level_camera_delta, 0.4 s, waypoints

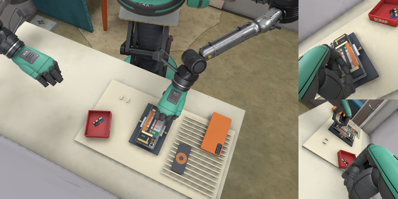R -280 591 356, 18 98 -9, 88 -20 -43, 0, tips 21 44 80, 18 47 124, 6 44 74, -10 40 67, -23 39 60. L 51 685 285, -14 99 6, 42 1 91, 0, tips 18 -38 106, 19 -52 108, 7 -43 74, -9 -40 66, -22 -39 59. Base. Camera 720, 2 90 44, 100 -2 0

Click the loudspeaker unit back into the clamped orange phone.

R500500500t500500500i500501501m500500500r500500500l500500500 L500515500501500500500t500496500i500501500m500500500r500500500l501500500
